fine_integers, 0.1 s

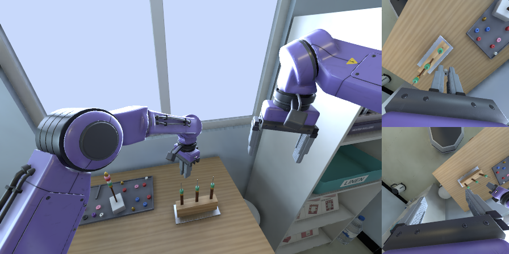R 478 -100 449, 0 0 -100, 0 100 0, 94. L 574 154 214, -7 5 -100, 54 84 0, 14. Base. Camera 138 22 698, 83 21 -51, 24 -97 0
47821,-10038,44859,65,31405,34,9400,57405,15437,21369,-8565,-29355,-379,1357,0,0,0

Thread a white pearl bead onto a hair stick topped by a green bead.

47833,-10043,44854,75,31408,44,9400,58154,8817,24953,-8577,-29357,-327,28,-4,-1,-2
